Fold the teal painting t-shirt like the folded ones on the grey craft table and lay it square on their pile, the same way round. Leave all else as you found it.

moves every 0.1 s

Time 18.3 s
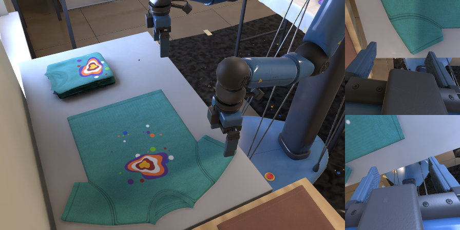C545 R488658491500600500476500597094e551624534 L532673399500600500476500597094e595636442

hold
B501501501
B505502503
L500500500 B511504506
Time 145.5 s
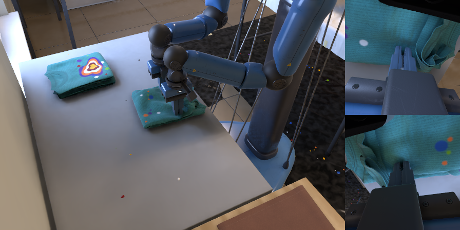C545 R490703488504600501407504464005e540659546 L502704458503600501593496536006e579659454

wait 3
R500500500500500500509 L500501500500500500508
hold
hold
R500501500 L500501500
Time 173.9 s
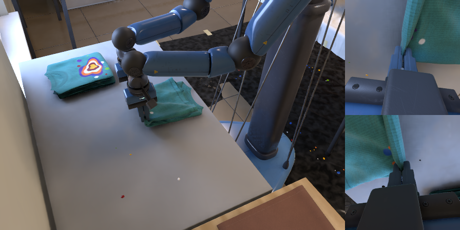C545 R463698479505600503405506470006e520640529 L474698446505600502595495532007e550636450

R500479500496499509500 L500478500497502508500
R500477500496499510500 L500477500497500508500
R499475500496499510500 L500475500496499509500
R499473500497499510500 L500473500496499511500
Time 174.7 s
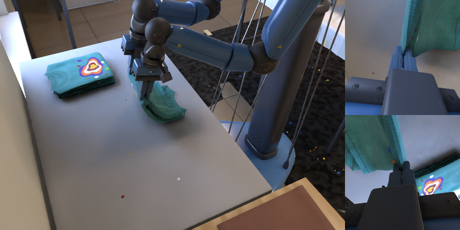C545 R462674479474596491409473468006e530644537 L474674446474596492591527532007e565642453

R495471499497498511500 L498471500496498510500
R493471498496497510500 L496471501496498510500
R491471499496497510500 L493471500496497510500
R488470499496497510500 L491470499495497510500
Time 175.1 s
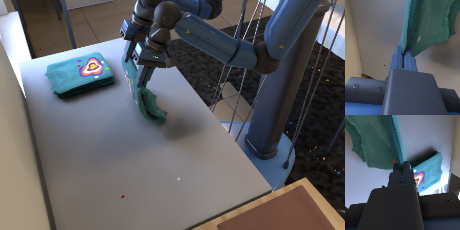C545 R459661478460590485416457466006e532644538 L472661446460590484584543534007e567643454

R486470498496497510500 L489470500495497510500
R485472498496497510500 L488472500496497510500
R484474498496497510500 L488475499496497510500
R484476498496497509500 L487476499496497509500
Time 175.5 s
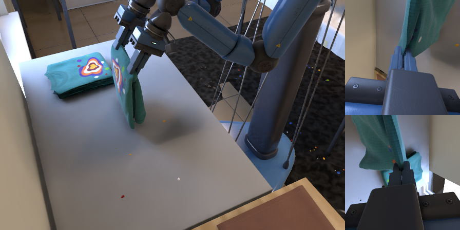C545 R452648477448582477425443465006e531644538 L467649446449582477575557534007e565642455

R484478497496498508500 L486477499497498508500
R483480497497498506500 L486480499497498506500
R481481497497498506500 L484482499497498506500
R481482498497498506500 L482482499497498506500
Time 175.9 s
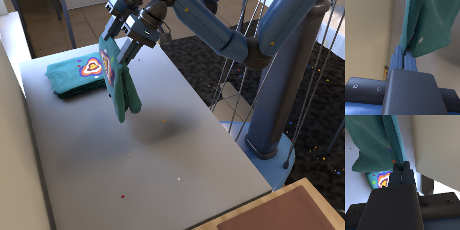C545 R445641476442577472432436466006e527643536 L461641446442577472569564534006e560641456

R480483498497498506500 L482483499497498506500
R480485497497498505500 L482485498497498505500
R483488497498498505490 L484489498498498504500
R487492498499499504500 L488492499498498504500
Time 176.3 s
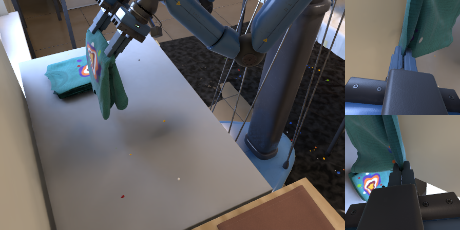C545 R436634475437570467438429466006e523642534 L452634445438571467562571533006e554638457

R493495499499499502500 L494495500
R498498500 L499498500
hold
hold
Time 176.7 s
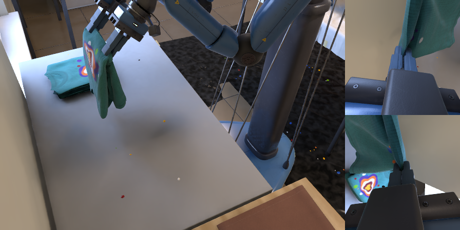C545 R435633475436569466439428466005e522641533 L451633445437570466561572533006e553638457

hold
hold
hold
hold
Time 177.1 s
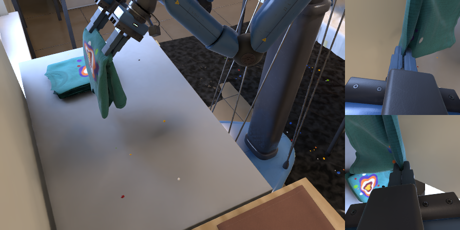C545 R435633475436569466439428466005e522641533 L451633445437570466561572533006e554638457

hold
hold
hold
hold
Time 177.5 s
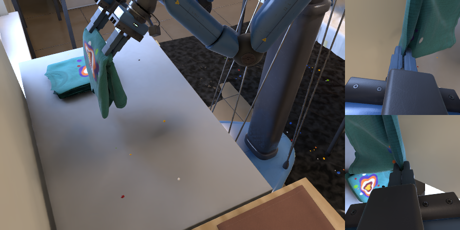C545 R435633475436569466439428466005e522641533 L451633445437570466561572533006e554638457

hold
hold
hold
hold
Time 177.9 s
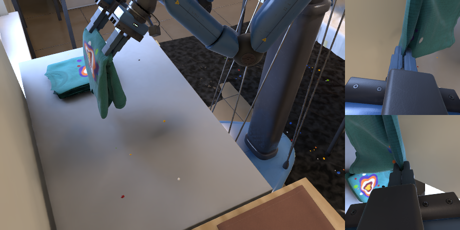C545 R435633475436570466439428466005e522641533 L451634445437570466561572533006e554638457

hold
hold
hold
hold
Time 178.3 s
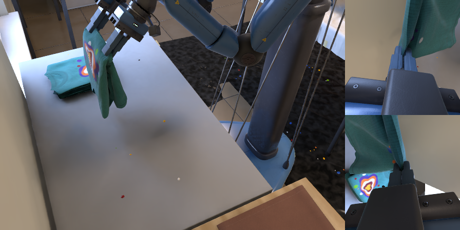C545 R435633475436570466439428466005e522641533 L451634445437570466561572533006e554638457

hold
hold
hold
hold
hold
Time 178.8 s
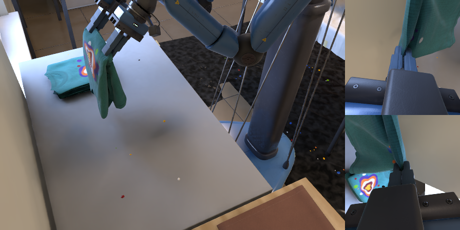C545 R435633475436570466439428466005e522641533 L451634445437570466561572533006e554638457

hold
hold
hold
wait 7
B500494500
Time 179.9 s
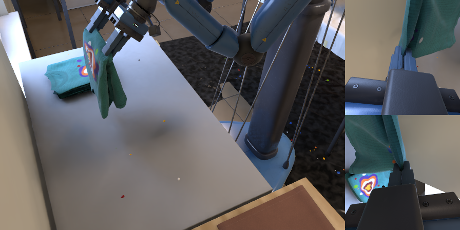C545 R435633475436570466439428466005e522641533 L451634445437570466561572533006e554638457

B501484500
B503472500
B504461500
B504453500
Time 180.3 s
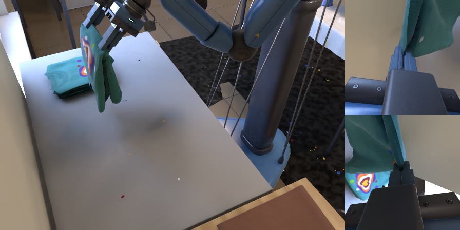C545 R431633481436569467439428466005e516641543 L448633451436570466561572533006e548638467

B504447500
B504445500
B504444500
B505446501
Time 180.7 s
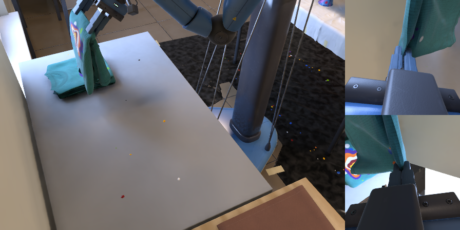C545 R417633506437570466439428466005e504641564 L433634476437570466561572533006e536638488

B505450501
B504456500
B503463499
B502473500
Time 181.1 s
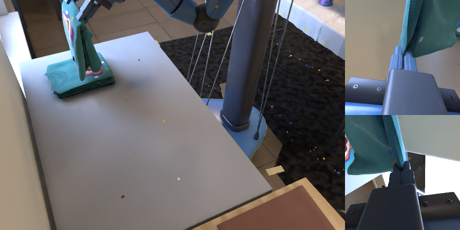C545 R407633522437570466439428467005e494641582 L423634492437570466561572533006e525638506

B501485500
hold
hold
hold
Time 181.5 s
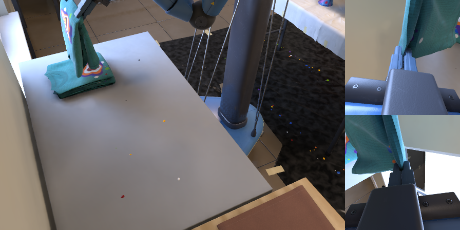C545 R405633527437569466439428466005e492641585 L421633497437570466561572533006e524638509

hold
hold
hold
hold
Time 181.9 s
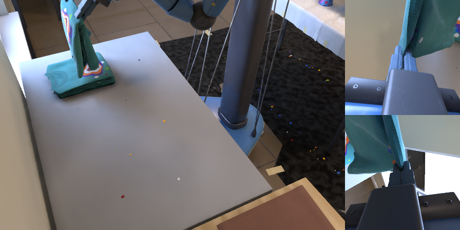C545 R405633527437570466439428466005e492641585 L421634497437570466561572533006e524638509

hold
hold
hold
hold
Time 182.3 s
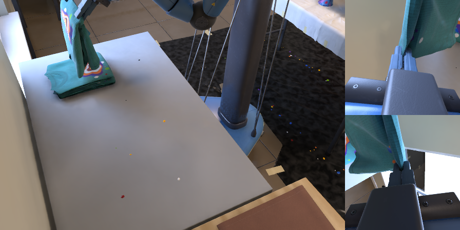C545 R405633527436569466439428466005e492641585 L421633496437570466561572533006e524638509

hold
hold
hold
hold
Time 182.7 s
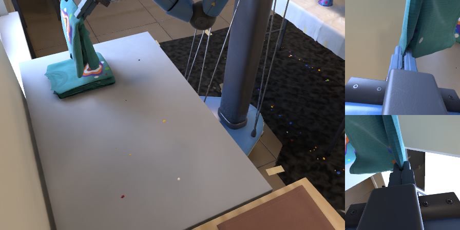C545 R405633527437570466439428466005e492641585 L421634497437570466561572533006e524638509

hold
hold
hold
hold
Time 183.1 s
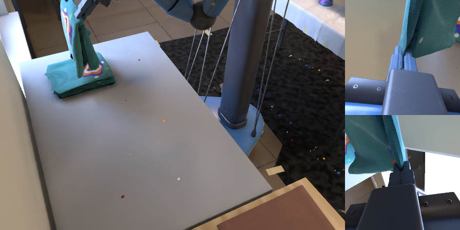C545 R405633527437570466439428466005e492641585 L421634497437570466561572533006e524638509

hold
hold
hold
hold
hold
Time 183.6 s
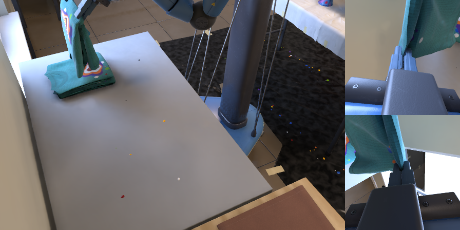C545 R405633527436570466439428466005e492641585 L421634497437570466561572533006e524638509

hold
hold
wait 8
R496499498 L496500498
R490499496 L490500496
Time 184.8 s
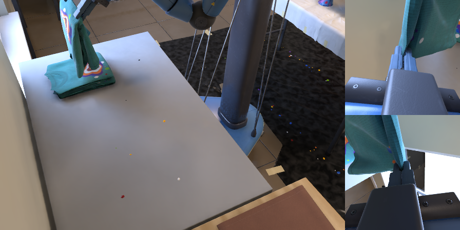C545 R404633526436569466439428466005e491641585 L420634496437570466561572533006e523638509

R485500494499500501500 L485499494499500501500
R482500493 L482499492499500502500
R481500493499500502500 L481500492
R481500493 L481500493500500502500
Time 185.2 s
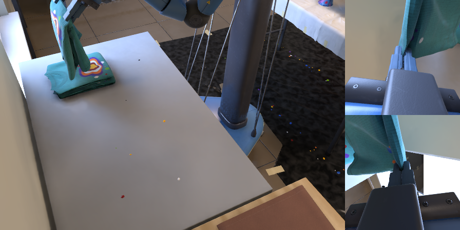C545 R397633523436568465440427467005e487639582 L413634493436569465560573532006e518636508

R482500493 L482499493
R483500493499501501500 L483499492499501501500
R484500493499501502500 L483499492499501501500
R484500493499500502500 L483500493499500502500
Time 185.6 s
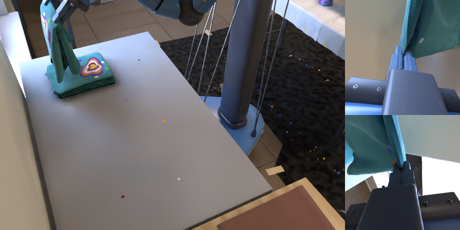C545 R388634520434567465441426468005e482637580 L404634489434567465559574531006e513633507

R484500493 L484500494
R484500494499500501500 L484500493499500502500
R484500494499500502500 L484500493
R484501493499500502500 L484501493
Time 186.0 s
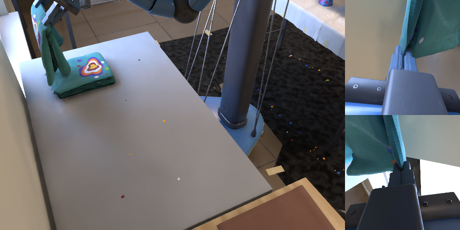C545 R380634517433565465442424469005e478634577 L396634486433565464558576531006e509630506

R484502493 L484502493499500502500
R483503493499500502500 L483503493
R483503493 L483503493499500502500
R485504493499501502500 L484504493
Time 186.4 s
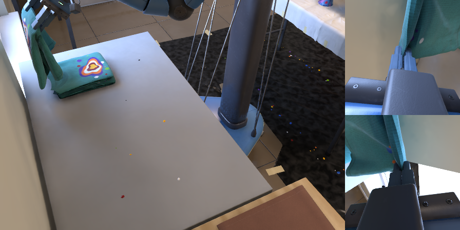C545 R372636513432564464444423470005e474632575 L388636483432563464556577530006e504626505

R487505494 L486505494499501502500
R488506495499500502500 L488505495
R491505496 L491505496
R494505497499500501500 L494506497499500501500
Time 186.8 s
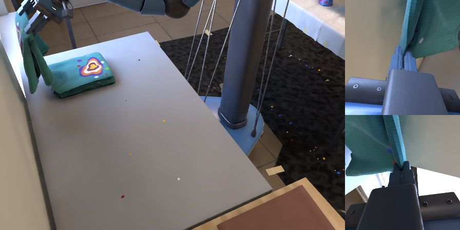C545 R368639511430562464445422471005e471630574 L383639481431562464555578529006e501624504

R496506499 L496507498499500502500
R497507499499500501500 L498507499
R498508499 L498508499
R498508499500500501500 L498508499
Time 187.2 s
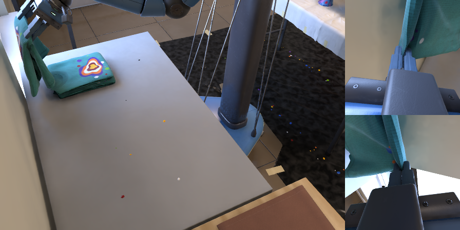C545 R366642511430561463446421472005e471630574 L382642480430561463554579528006e501624504

R498509499 L498509499
R499510499 L499510499500500501500
R499511500 L499511499
R499511500499500501500 L500511500
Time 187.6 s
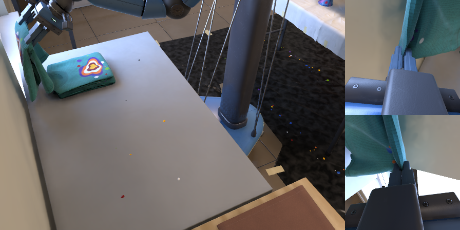C545 R365647510430561463446421472005e471630574 L381647480429561463554580528006e501624503

R500509500 L500509500
R500506500 L500507500
R500503500 L500503500499500501500
hold
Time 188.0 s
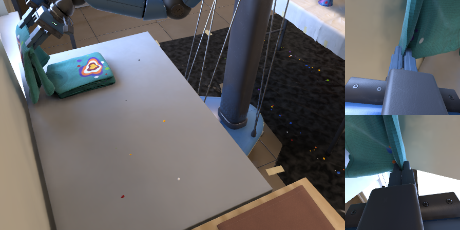C545 R365650510429560463446420472005e472631575 L381650480429560463553580528006e502625504

hold
hold
hold
hold
R501498501
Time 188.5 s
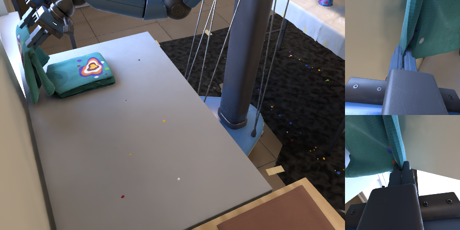C545 R365650510429560463446420472005e472631575 L381650480429560463553580528006e502625504

L500498500
hold
R500499500 L501499501
hold
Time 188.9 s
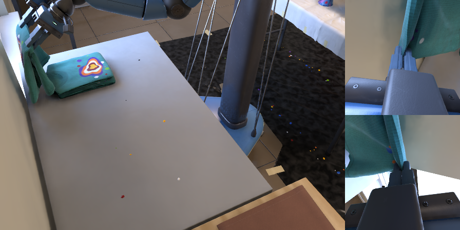C545 R365650510429560463446420472005e472631575 L381649480429560463553580528006e502625504

hold
hold
hold
hold
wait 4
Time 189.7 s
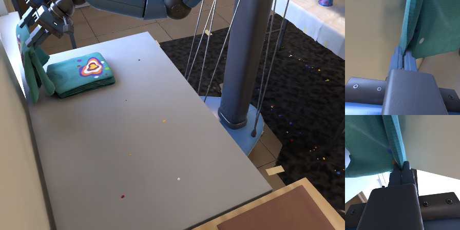C545 R365650510429560463446420472005e472631575 L381650480429560463553580528006e502625504

R500501501 L501500501
R500503502499499500500 L501501503499499499500
R500504503497498499500 L501501504498498498500
R500505505497498499500 L502501505497498499500
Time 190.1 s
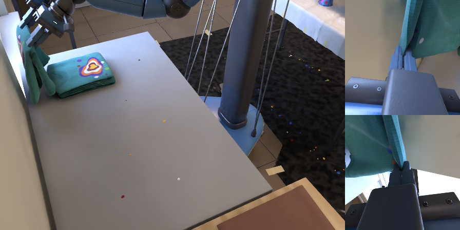C545 R365651511431560460446420473005e472631576 L381650481431561460554580527006e501624505

R500506505497498499500 L502502507497498499500
R500506504497498498500 L503502506497498498500
R500505504497498498500 L502501505497498498500
R500505504497498499500 L502501506497498499500
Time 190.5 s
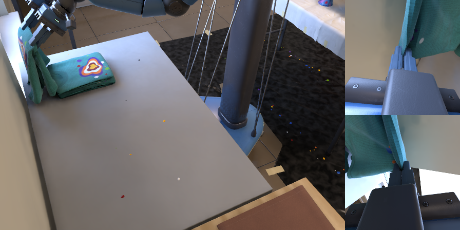C545 R365654513434560455445420475005e472632578 L382651484434560456556579525006e501624507

R500506504497498499500 L502501506497498499500
R500506504497498499500 L502502505497497498500
R500505504497498498500 L502501506497497498500
R500505504497498498500 L502501506497498499500
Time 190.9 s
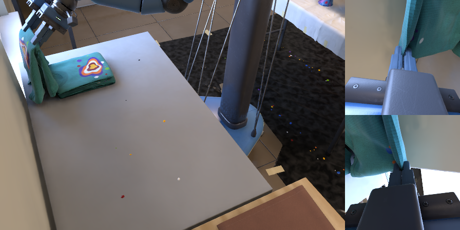C545 R365657515437560451443421477005e472633580 L383652486437560450557579524006e500623509

R500504503497499499500 L502501504497499499500
R501503502498499499500 L502501503498499499500
R501502501 L501501502
hold
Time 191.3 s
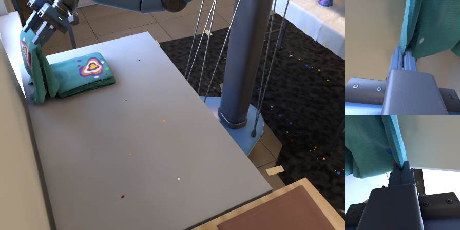C545 R365658516438559448443421478005e472633581 L384653488439560448557579523006e499622511

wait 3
L501499500
R501499501
R504499502 L503499501
R507500503500501501500 L506500502500501500500
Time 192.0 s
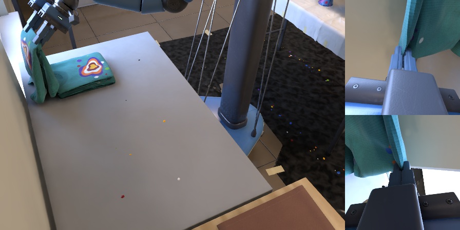C545 R366658516438560449443421478005e473633582 L384652488438560449557579523006e500623511

R511500504500502501500 L510500504500502500500
R513499505500502500500 L511499504500502500500
R514499506500502500500 L512500504500502500500
R513499505500502501500 L511500504500502501500
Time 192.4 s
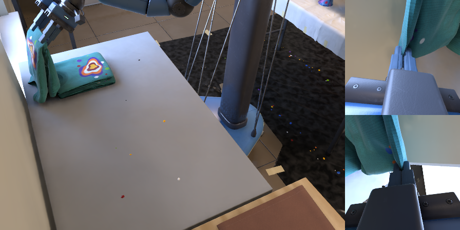C545 R371658518437559451442421479005e478636584 L389653489437560451558579521006e505627511

R513501505500502501500 L511501504500502501500
R513501506500502500500 L511500504500502500500
R513500506500502500500 L511500504500502500500
R513500506500503500500 L511501504500502500500
